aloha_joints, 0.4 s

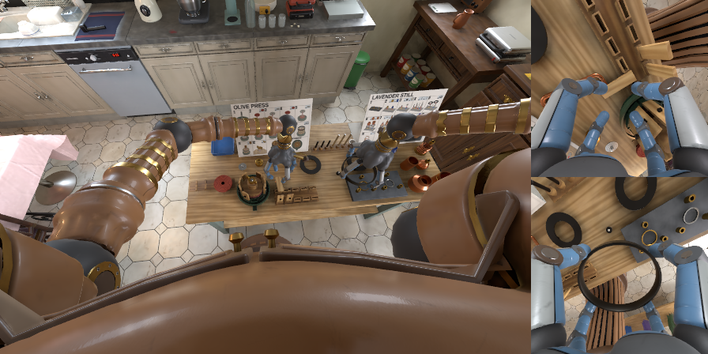R joints 80 105 -131 129 74 -49 -146, 421 -463 1022, 0 0 -100, -96 -27 0, 140, tips 0 -79 179, 79 0 179, 0 80 179, -80 0 179. L joints 6 63 -101 80 81 -84 92, 494 -125 898, -31 8 -95, -92 -26 28, 66, tips 0 43 179, 43 0 179, -1 -43 179, -43 0 179. Torso joints 521. Base. Camera 97 -11 1743, 42 -4 -91, -11 -99 0
[0.101, 1.091, -1.759, 1.401, 1.415, -1.465, 1.603, 0.34, 0.000, 0.043, 0.179, 0.043, 0.000, 0.179, -0.001, -0.043, 0.179, -0.043, 0.000, 0.179, 1.393, 1.825, -2.287, 2.256, 1.288, -0.862, -2.540, 0.72, 0.000, -0.079, 0.179, 0.079, 0.000, 0.179, 0.000, 0.080, 0.179, -0.080, 0.000, 0.179, 0.521, 0.000, 0.000, 0.000]

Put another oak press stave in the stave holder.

[0.137, 1.064, -1.761, 1.410, 1.391, -1.417, 1.861, 0.34, 0.000, 0.043, 0.179, 0.042, 0.000, 0.179, -0.001, -0.044, 0.179, -0.043, -0.001, 0.179, 1.393, 1.824, -2.287, 2.256, 1.287, -0.862, -2.540, 0.64, 0.000, -0.060, 0.177, 0.045, 0.003, 0.174, 0.000, 0.044, 0.175, -0.044, 0.004, 0.174, 0.522, 0.000, 0.000, 0.000]
